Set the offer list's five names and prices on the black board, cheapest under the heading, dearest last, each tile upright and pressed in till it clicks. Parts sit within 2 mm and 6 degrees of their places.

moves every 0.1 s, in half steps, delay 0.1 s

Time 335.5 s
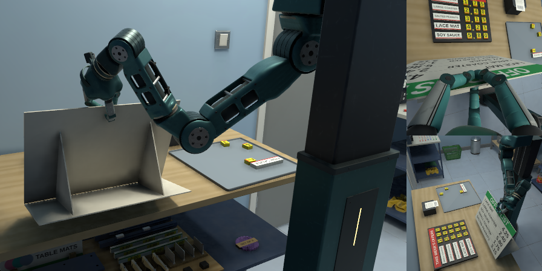C519 R443580509499583556600503498000t500495651i505503652m491505650e501583491

R502552501t500540460
R502538501
R501528498t500539462
R499528504501500498500t500539463m543475449
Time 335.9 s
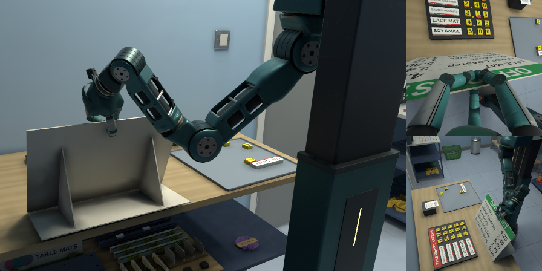C519 R444587508498583556600504498000t500495650i505503651m492505650e505587491

R495528509m543475446
R493528512
hold
Rm543475447
hold
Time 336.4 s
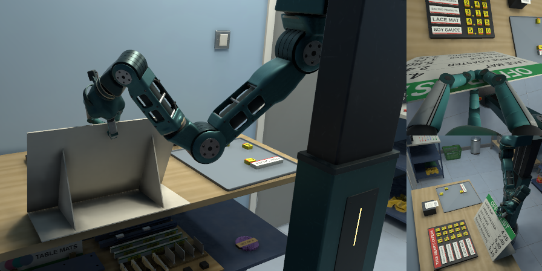C519 R444587507498583556600504498000t500495650i505503651m492505649e506588491

R491524514
R492512510
R491498507
R482492513
R476488517
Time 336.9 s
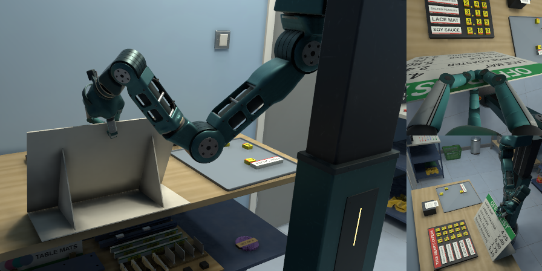C519 R443587508499583556600503498000t500495650i505503652m492505650e504586491

R476492517
R480498514
R483506511
R489512506
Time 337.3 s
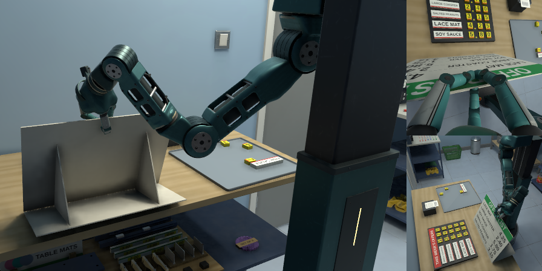C519 R439586512499583556600502498000t500495650i505503652m492505650e502584493

R497512501
R504512495
R508510490
R511512487
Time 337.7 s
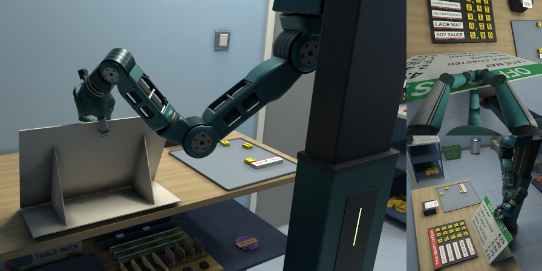C519 R438588511499583556600503498000t500495650i505503652m492505650e503585493

R512512485
R509510486
R508508490m543475446
R505506493
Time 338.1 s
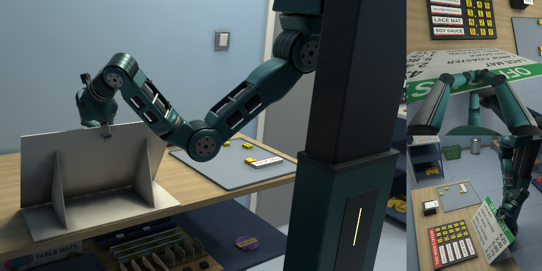C519 R440590508499583556600503498000t500495650i505503652m491505650e505587491

hold
hold
R501502498t500533471i459476449m539477456
R500500500t500504494i483490483m514492488
R499498502t500465504i520512502m474515504
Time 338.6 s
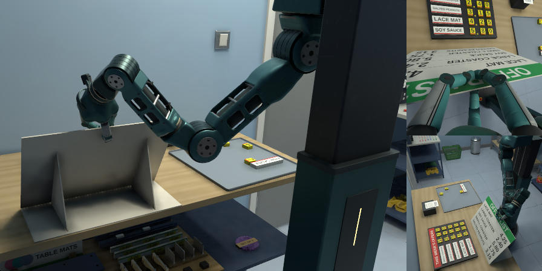C519 R441590508499582557600503498000t500494650i505503651m491505650e505587491

Rt500440503i554531501m450529502
R497494501i561535500m444533500
R499488497t500468498i540523498m467519498
R500476489i514508497m489506498
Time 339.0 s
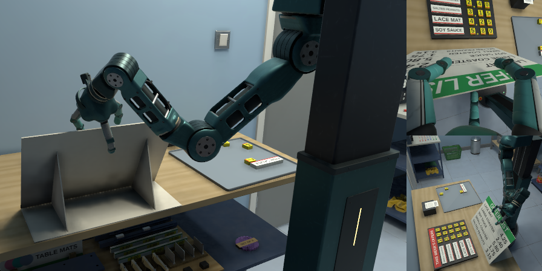C519 R440589508499583556600503498117t500436653i558534652m440535652e504586491

R500464478m501500500
R500448466i499499501
R503438458
R501426458
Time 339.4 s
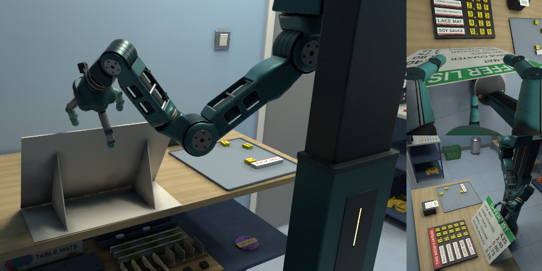C519 R440578501499583556600503498121t500432653i560534652m440534652e500579486

R502420462
R503422471
R502430477
R501446485
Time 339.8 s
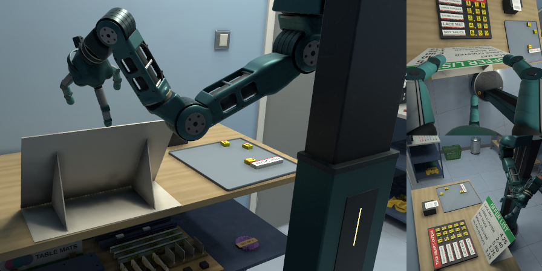C519 R441562494499583556600503498120t500432653i559534653m440534652e495566479

R501462492
R499480497
hold
hold
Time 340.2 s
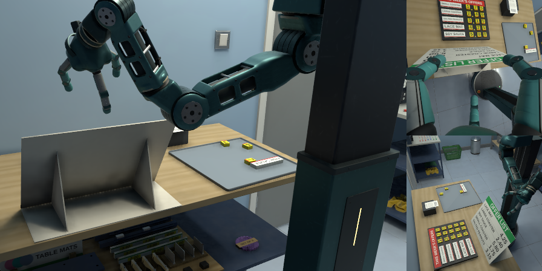C519 R441556493499583556600502498120t500432653i559534653m440534652e494562478

hold
hold
hold
hold
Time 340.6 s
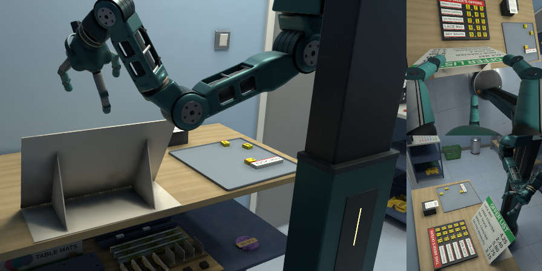C519 R441556493499583556600502498120t500432653i559534653m440534652e494562478

hold
hold
hold
hold
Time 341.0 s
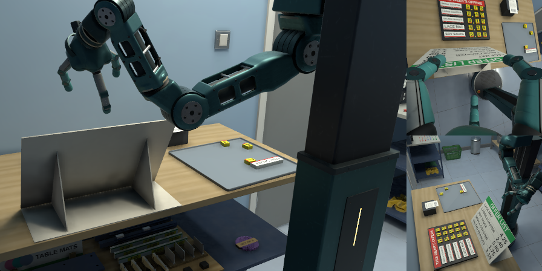C519 R440557493499583556600503498120t500432653i559534653m440534652e494562478

done
